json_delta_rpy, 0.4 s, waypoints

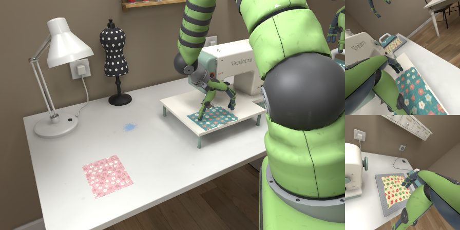R 741 13 317, 0 0 -100, 100 0 0, 118, tips 15 -28 141, 23 110 144, 6 110 144. L 527 406 97, 12 -3 -99, -64 76 -11, 118, tips 16 26 141, 23 -110 144, 6 -109 144. Camera -355 335 608, 83 22 -51, 26 -97 -1

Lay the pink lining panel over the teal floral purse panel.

{"right": {"position": {"x": -0.3, "y": -0.5, "z": 0.4}, "rotation": {"roll": 0.1, "pitch": 0.0, "yaw": 0.0}}, "left": {"position": {"x": -39.2, "y": 31.5, "z": 37.2}, "rotation": {"roll": 1.7, "pitch": 2.1, "yaw": 15.0}, "thumb": {"thumb_x": 0.0, "thumb_y": 1.0, "thumb_z": 0.0}, "index": {"index_x": 0.1, "index_y": 0.1, "index_z": 0.0}, "middle": {"middle_x": 0.0, "middle_y": 0.2, "middle_z": 0.0}}}
